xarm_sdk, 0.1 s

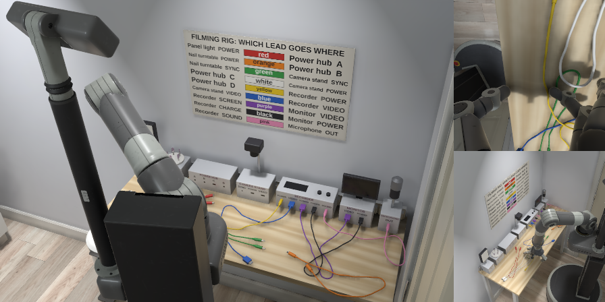R 400 122 16, 2 -9 -100, 96 -27 4, 75, tips 0 -48 165, 30 124 157, 0 50 173, -30 122 159. Base. Camera -809 -318 1312, 79 17 -59, 16 -99 -6
arm.set_servo_cartesian([400.3, 122.1, 16.1, 177.7, 4.9, 74.3])
arm.set_gripper_position(416)
arm.move_thumb(0.0, -48.1, 165.2)
arm.move_index(30.3, 124.4, 156.6)
arm.move_middle(0.0, 49.8, 173.1)
arm.move_ring(-30.3, 122.1, 159.3)
base.move(0.0, 0.0, 0.0)

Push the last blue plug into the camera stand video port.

arm.set_servo_cartesian([400.3, 122.2, 33.0, 177.9, 5.0, 74.5])
arm.set_gripper_position(408)
arm.move_thumb(0.0, -46.1, 169.2)
arm.move_index(30.3, 125.1, 156.0)
arm.move_middle(0.0, 48.8, 175.1)
arm.move_ring(-30.3, 125.3, 156.2)
